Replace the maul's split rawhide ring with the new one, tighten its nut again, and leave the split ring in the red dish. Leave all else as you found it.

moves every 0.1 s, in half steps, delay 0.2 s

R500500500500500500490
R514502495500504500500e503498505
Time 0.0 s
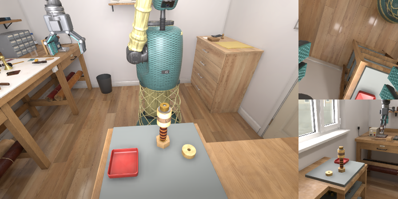C534 R413543411500600500599500514112e502462487

R531504485500510500472e505496514
R554506473500518502500e504494524
R576510461500526500484e503490530
R589512457498532500500e513496522
R592514453498534500500e513498516
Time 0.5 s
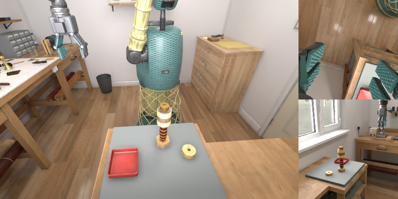C534 R423545405499600501600501501075e503461491

R597516450498534500500e502496517
R595514450499532498500e497496512
R592514453499532498500e501500504
R595514452499534498500e496498501
R595514452499534498500e500500494
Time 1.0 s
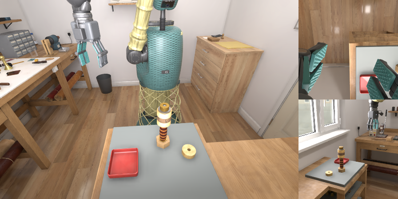C534 R448549393499600500595501470076e506461494

R593514451499534498500e496502491
R595516450499534498500e493504486
R595516452499532498500e494504482
R595514452499532498500e504508476
R595514452499534498500e499508473
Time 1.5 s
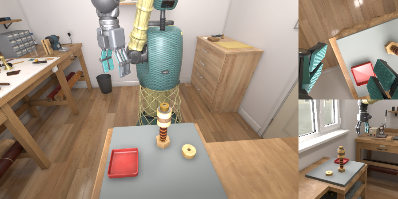C534 R477554379499600500579501439076e506462491

R595514452499534498500e493510471
R593514451499534498500e492512467
R588514452499532498500e487512464
R586514454500530498500e489514460
R571512462499526498500e490512465
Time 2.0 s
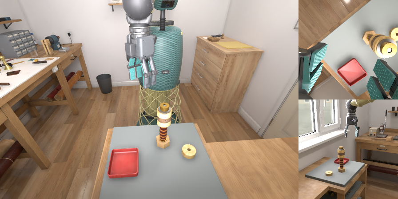C534 R499558367499600500559501419076e506465482

R552508474499520498500e496510476
R531502485499532498500e493504486
R510500494498558500500e487500493
R500500498500576498500e498500500
R498500500500580498500e502500500
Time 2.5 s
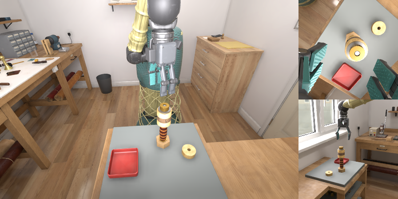C534 R512560361499600500528500404076e505467476

R502500500500560500500
R501500502500528500500e503500503
hold
R498498500
R500500500500498500493
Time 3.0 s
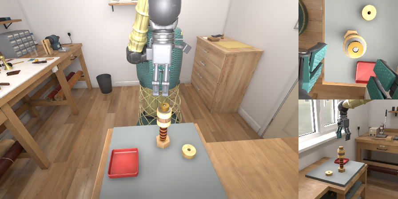C534 R512560361500600500486500401076e506468476

R505510495500508500500e498502493
R509522490500522500491e494506484
R510534484500530500500e502512478
R512540485500534500493e508514477
R511542490500536500500e503512480
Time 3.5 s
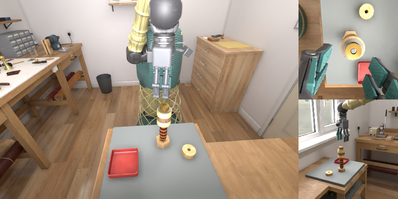C534 R513564359499600500473500404061e506469473

R506544493498536500494e494508482
R500542498499534498500e498508485
R500540500500530498500e511510488
R502526500500520500500e516508494
R502510500e509504498
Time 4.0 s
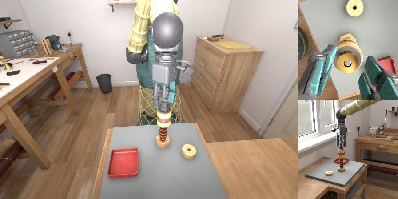C534 R514576357500600500444500417048e507472468

R500500502500502500500
hold
R500500498500500500460
R502500500500500500460
R500498500500500500460
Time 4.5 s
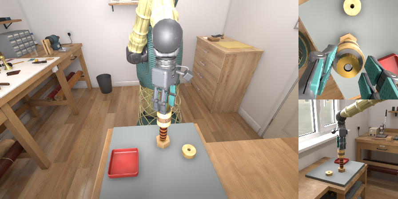C534 R514577357500600500440500420047e508473468

R500498500500500500466
hold
R500498500498472500500
R502498500498428501500
R500498500498400501500
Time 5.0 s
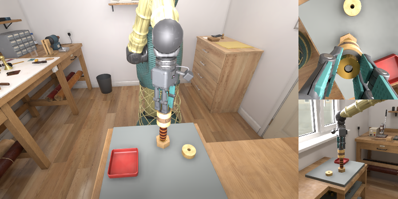C534 R515577357500600500447500415029e506472468

R500496498498392500500e407488483
R500496498498392500500
R500496500498392500500
R500496500498392500500e406504478
R500496500498392500500
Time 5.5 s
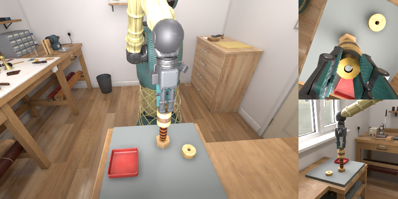C534 R515577357499600500541501409029e485470463

R498496500498392500500
R500496500500394500500e410518473
R500494500500394500500
R498494500500392500500
R498494501498392500500
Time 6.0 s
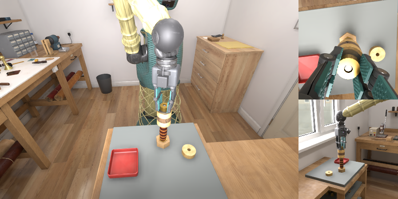C534 R515577357499600500599501487029e462474456

R498494501498392500500e424536473
R498494500500392502500
R498494500500394502500
R500496502500394502500e441542473
R498496501498392501500
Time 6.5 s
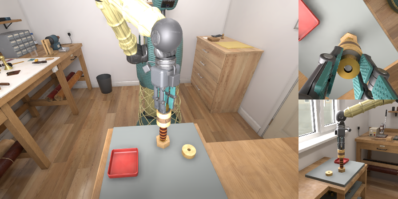C534 R515577357500600500555500583029e443484448

R498496500498392501500
R498496500500392502500e457542475
R500496500497392503500
R498496501498392501500e464540479
R498496501498392501500
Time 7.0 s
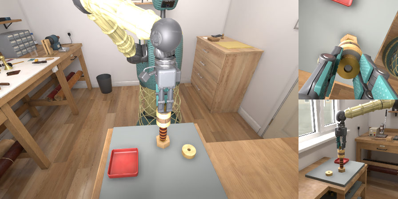C534 R515577357500600500467500594029e430495441

R500496502498392501500e470542478
R500496502499394504500
R500496502499394504500
R500496502499392504500e480538481
R500496502499392504500
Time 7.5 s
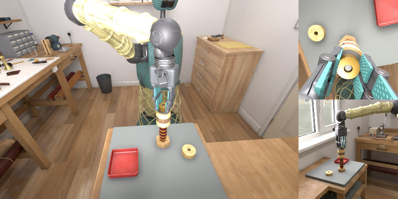C534 R515577357500600500402500522029e423506436

R498496501500392502500
R500498502499392504513e488534482
R500498502499420504500
R501500502501464502500
R501502502501492502500
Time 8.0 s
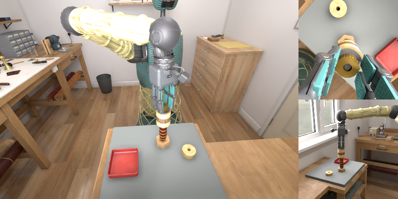C534 R514576357501600500425500434042e418516431

hold
R502500500
hold
hold
R500498500500508500500
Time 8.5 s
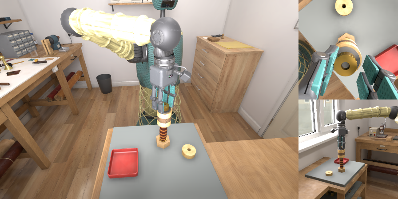C534 R515577357500600500427500431042e418516431

R502498500500544500500
R504500501500582498500e510476511
R503500503500602498500
R502500500500606498500e516466517
R504498501500608498500
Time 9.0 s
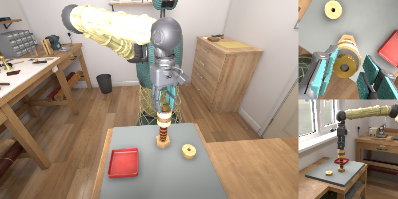C534 R515577357500600500403500476042e421511433

R504498501500610498500e522464518
R504498501502610499500
R503500503502610499500
R504498501500610500500e530458520
R503498503500610500500
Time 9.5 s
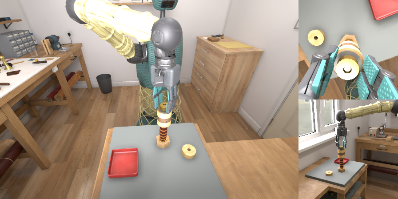C534 R515577357500600500430500571042e427500439

R502500500500610498500
R500500500500610498500
R502498500502610499500e543458525
R501498502502612499500
R500498500500610498500e551460527
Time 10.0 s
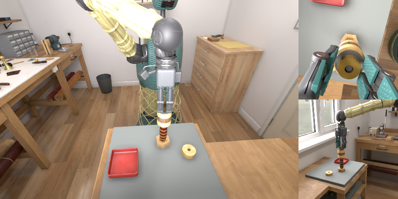C534 R515577357500600500526500596042e437489445

R502498500500610500500
R502498500500610500500
R502498500500610498500e563464528
R500500502500610498500
R498500501502610499500
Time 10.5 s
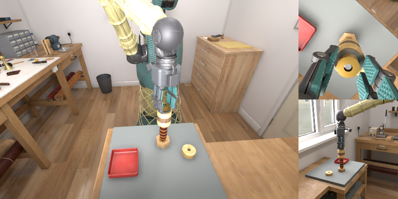C534 R515577357500600500597500525042e453478453

R502498500502610499500e578474526
R504498501500610500500
R500500500500610500500e582482525
R500500500502610500500
R500500500502612499500
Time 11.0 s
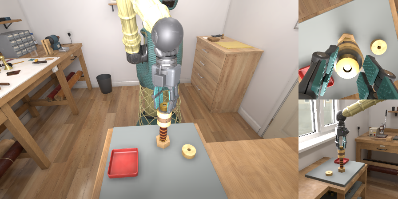C534 R515577357500600500571500429042e475471461

R500500500500610498500
R500500502500610500500e585502522
R500500502500610500500
R500500500500610500500
R500500500500610500500e585516513
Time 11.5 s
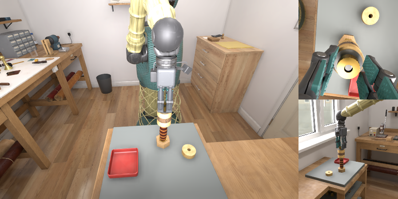C534 R515577357500600500474500404042e498471467

R502500500500604500500e550512506
R500500500500596498500e514504502
R496500499500574498500e506502500
R498500501500538500500
hold
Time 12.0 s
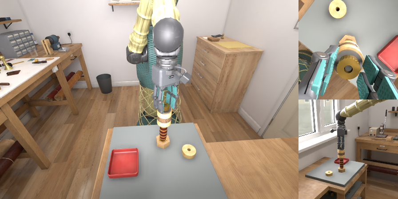C534 R514577357500600500408500461042e510473469

hold
R500500500500500500460
R500500500500500500460
R502498500500500500460
R500498500500500500470
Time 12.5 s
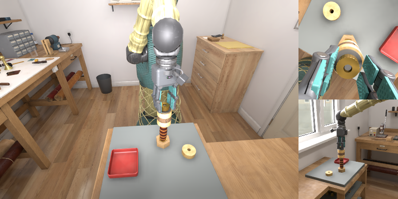C534 R515577357500600500406500466030e511473469

R500498500
hold
R502498500500478500500
R500498500500434500500e444486492
R500498500500402500500
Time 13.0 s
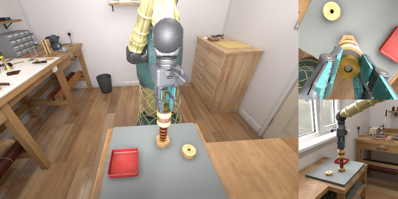C534 R515577357500600500408499460029e510473469

R498498500500392500500e403484484
R500498500500390500500
R500498500498390500500
R500498500498390500500e406500480
R502496500498390500500
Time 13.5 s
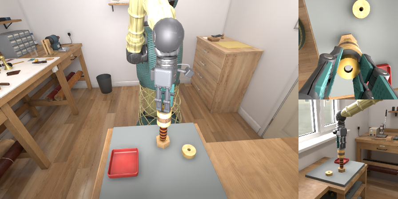C534 R515577357499600500483500401029e487470464

R502496499500390500500
R502496500498388500500e410518473
R502496500498388500500
R500496500498390500500e412526472
R500496500500390500500
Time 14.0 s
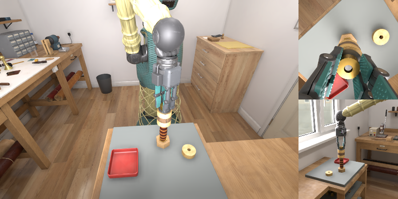C534 R515577357499600500577501436029e464474457

R500496500500390500500
R500496500500390500500e427538471
R500496500498390500500
R500496500498390500500
R501496502500390500500e441544471
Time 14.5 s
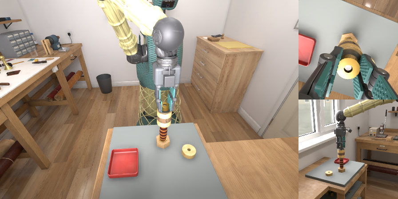C534 R515577357499600500594501534029e445483449

R502498500500390502500
R500498500498390501500
R500498500498390501500e457546475
R500498500498390501500
R500498500498388501500
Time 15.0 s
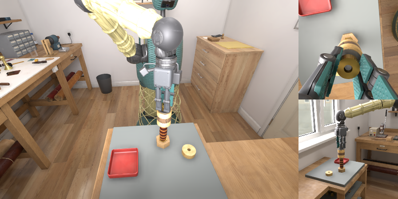C534 R515577357500600501507499600029e431495441

R502498500498390501500e469540478
R502498500498390501500
R500498500498388501500e474540481
R500498500498390501500
R502498500498394501500e479536484
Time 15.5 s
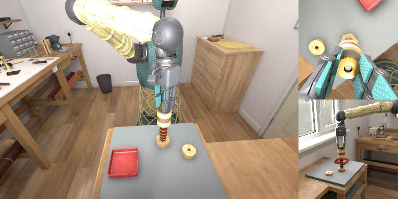C534 R516577357499600501423499564029e424506435

R502498500498394501500
R500498500498394501500e483534485
R500500502498394501500
R500500500498394501500e487532486
R502500500498404501500
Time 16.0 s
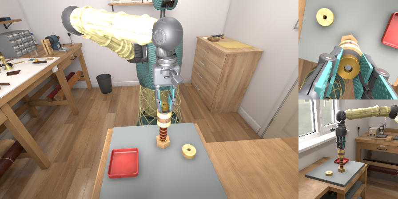C534 R516577357500600500404500471029e419516431

R502500500500442502500
hold
hold
R500500500
R500500500500500502513
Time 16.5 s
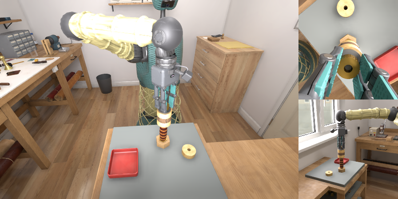C534 R516577358500600500427500432029e418519429

hold
hold
hold
R502498500500510500500
R500500500500548500500e503492505
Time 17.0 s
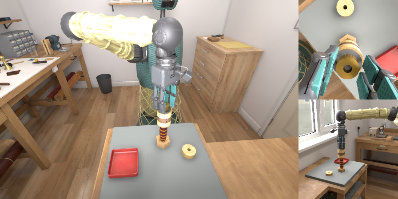C534 R516577358500600500427500432042e418519429

R500500500500586500500
R502498500500602498500
R502496500500606498500e511468515
R500498502500606498500
R500500500500606498500e513468516
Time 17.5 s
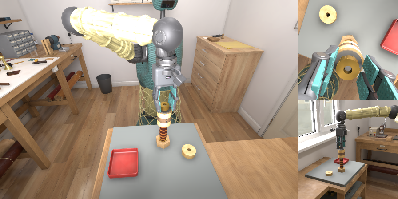C534 R516577357500600500400500498042e420513432

R502498500500606498500
R502498500500610498500
R500498502502610499500e522462520
R500498502502610499500
R500498500500612498500e528460519
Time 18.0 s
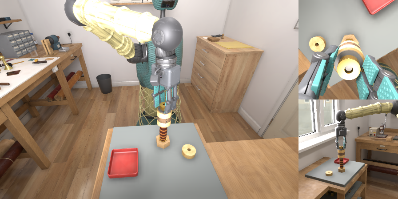C534 R516577358500600500446500584042e425503437

R502498500500612500500
R502498500502610500500e536458521
R502498500502610499500
R500500500500610498500
R501498502500610498500e546458528
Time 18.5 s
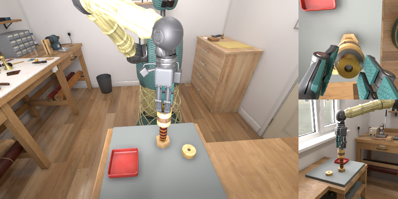C534 R515577357500600501546500589042e434492443

R501496502500610498500
R500498500500610500500e555460528
R500498500502610500500
R502500500502610499500
R502500500500610498500e567464529
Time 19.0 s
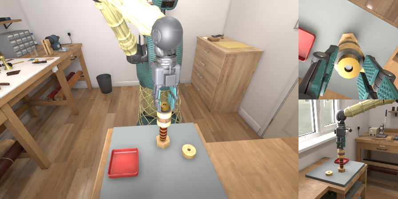C534 R515576357500600500600500505042e448480451

R502498500500610500500
R500500502500612500500e576472527
R502500500500610498500
R500500500500610498500
R500498500500610498500
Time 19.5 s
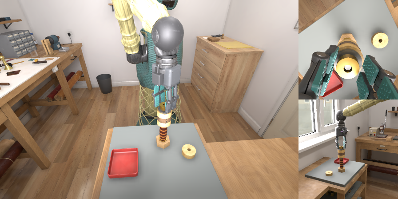C534 R515577357500600500554500416042e468472459

R502498500502610500500e587490524
R500500502502610500500
R498502500500610500500
R500500500500610500500e590506521
R502498500500610500500
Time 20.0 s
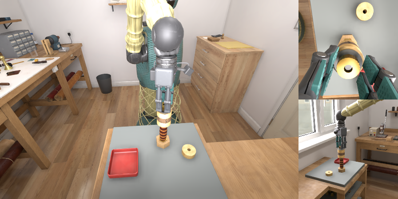C534 R514577357500600500454500411042e493470466

R500500500500608498500
R500500502500572500500
R500500502500528500500
hold
R498500500500500500460
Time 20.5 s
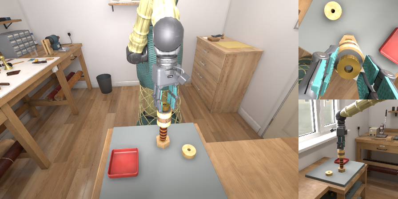C534 R515576357500600500406500466042e510473469

R502500500500500500460
R504500501500500500460
R500500500500500500468
R500500500500496500500
R500500500500462502500e466492496
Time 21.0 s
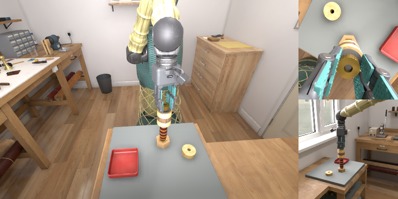C534 R515576357500600500406500466031e510473469

R500500500500418502500
R498500500500394500500
R500500500500390500500e409488483
R502498500498390501500
R502498500498390501500e408500479
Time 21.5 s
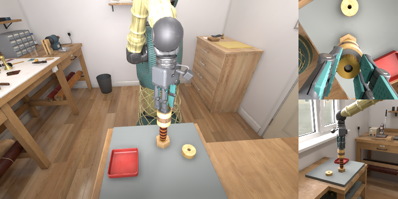C534 R515576357500600500461500408031e493470466

R500498498498388500500
R500498498498390500500
R500498500498390500500e413514476
R502498500498390501500
R502498500498390500500e414524472
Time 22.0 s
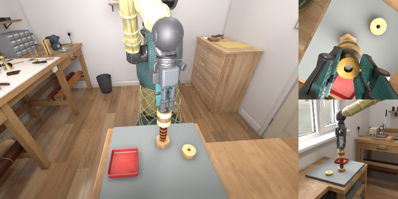C534 R515576357499600501551501414031e470472459

R502498500498390500500
R500498500498390500500e421534472
R500498500498390500500
R500498500498390500500
R502498500498388500500e436540469
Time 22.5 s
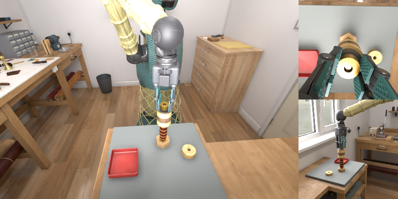C534 R515577357499600500599500512031e449480451

R502498500498388501500
R500498500498390501500e445544472
R500498500500390502500
R500498500500390502500e457546473
R500498500498390501500
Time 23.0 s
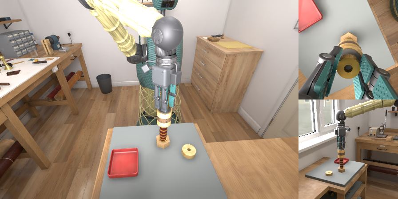C534 R515576357500600500549500587031e434492443

R500498500498390501500
R500498500498390501500e469542478
R500500500498390501500
R500500500498390501500e474540481
R500500500498388501500
